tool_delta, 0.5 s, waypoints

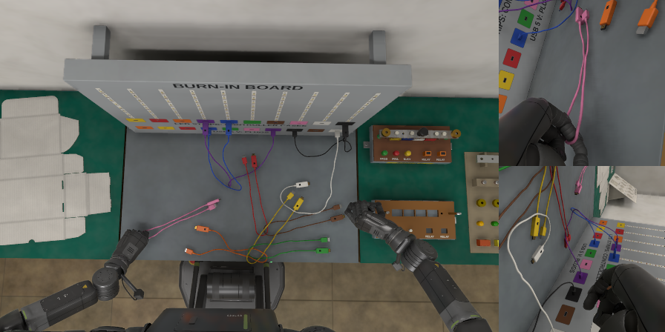R 351 1112 36, 1 59 81, -100 0 1, 17, tips 17 25 107, 17 69 108, 6 44 74, -10 40 66, -21 39 60. L -366 1256 -85, -25 94 23, -65 1 -76, 0, tips 16 -42 107, 19 -50 108, 7 -45 63, -10 -43 56, -22 -42 51. Base. Camera 1275, 1 99 13, 100 -1 0

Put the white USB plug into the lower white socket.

R500500500500500500520t500483516i497520517m500500500r500500500l500500500 L500500500500500500500t504481487i504518486r500500500l501501501 B500500500
